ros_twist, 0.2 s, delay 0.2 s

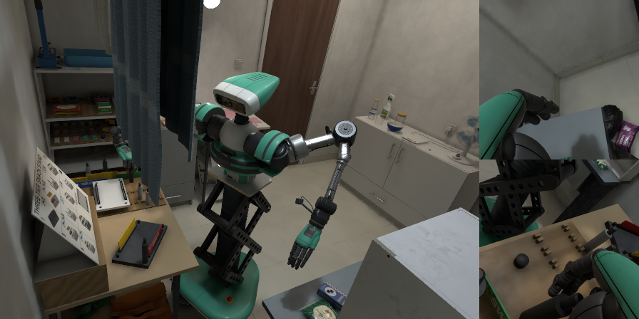R 265 -528 93, 0 0 -100, -9 100 0, 26, tips 15 26 124, 24 66 126, 6 68 125, -10 40 66, -21 39 60. L 171 482 151, -5 0 -100, -100 -1 5, 96, tips 15 12 123, 21 -106 124, 4 -106 125, -13 -107 122, -28 -104 102. Base. Camera 1067 786 1014, -71 -52 -47, -64 76 13

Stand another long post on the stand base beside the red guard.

right_twist: {linear: {x: 0.000, y: 0.000, z: 0.000}, angular: {x: 0.00, y: 0.00, z: 0.00}}
right_gripper: {position: 0.014}
right_thumb: {thumb_x: 0.000, thumb_y: 0.009, thumb_z: 0.000}
right_index: {index_x: 0.000, index_y: -0.008, index_z: 0.000}
right_middle: {middle_x: 0.000, middle_y: -0.015, middle_z: 0.000}
right_ring: {ring_x: 0.000, ring_y: 0.000, ring_z: 0.000}
right_little: {little_x: 0.000, little_y: 0.000, little_z: 0.000}
left_twist: {linear: {x: 0.000, y: 0.000, z: 0.000}, angular: {x: 0.00, y: 0.00, z: 0.00}}
left_gripper: {position: 0.096}
left_thumb: {thumb_x: 0.000, thumb_y: 0.000, thumb_z: 0.000}
left_index: {index_x: 0.000, index_y: 0.000, index_z: 0.000}
left_middle: {middle_x: 0.000, middle_y: 0.000, middle_z: 0.000}
left_ring: {ring_x: 0.000, ring_y: 0.000, ring_z: 0.000}
left_little: {little_x: 0.000, little_y: 0.000, little_z: 0.000}
cmd_vel: {linear: {x: 0.000, y: 0.000}, angular: {z: 0.00}}
